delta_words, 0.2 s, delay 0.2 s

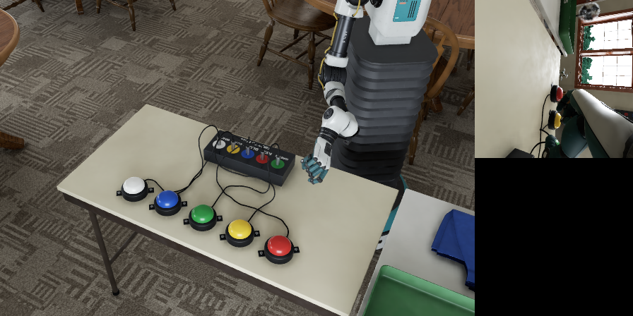R 231 1223 1216, -70 70 -16, 21 -1 -98, 31, tips 15 15 107, 16 78 108, 7 44 74, -10 40 66, -21 39 60. Base. Camera 1315, 0 68 73, 100 0 0

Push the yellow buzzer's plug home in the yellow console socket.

R right 31 up 75 away 41 tipright 1 close 1t500500500i500500500m500500500r500500500l500500499 B500500500
